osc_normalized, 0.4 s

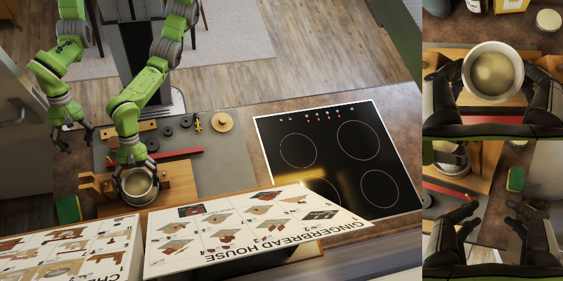R 517 -225 177, 50 0 -87, 30 -94 17, 45, tips 18 -31 147, 18 30 147, -18 30 147, -18 -31 147. L 656 -61 108, 64 -1 -77, 0 -100 2, 95, tips 19 57 147, 18 -55 147, -18 -55 147, -18 56 147. Base. Camera 934 41 1057, -37 16 -91, 20 97 9

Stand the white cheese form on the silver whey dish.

[0.000, 0.000, 0.000, 0.000, 0.000, 0.000, 0.28, 0.000, 0.000, 0.000, 0.000, 0.000, 0.000, 0.000, 0.000, 0.000, 0.000, 0.000, 0.000, 0.004, 0.000, 0.001, 0.000, 0.000, 0.000, -0.63, -0.006, 0.009, 0.001, 0.000, -0.021, 0.000, 0.000, -0.017, 0.000, 0.000, 0.016, 0.000, 0.000, 0.000, 0.000]
